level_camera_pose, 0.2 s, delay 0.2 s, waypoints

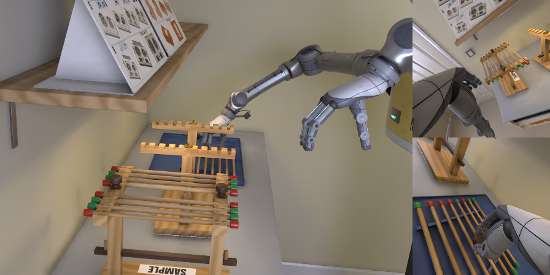R 79 683 1926, 0 100 0, -87 0 -49, 21, tips 15 30 134, 25 65 136, 7 68 135, -11 61 132. L 279 294 919, 0 100 0, 99 0 12, 104, tips 9 10 133, 25 -112 135, 6 -113 135, -11 -113 131. Base. Camera 755, 2 31 95, 100 -6 0
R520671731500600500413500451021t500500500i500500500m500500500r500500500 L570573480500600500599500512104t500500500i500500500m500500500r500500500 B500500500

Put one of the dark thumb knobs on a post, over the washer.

R520671731500600500412500452006t501514497i498491497m500496499r500501500 L570574480500600500599500512104 B488623459
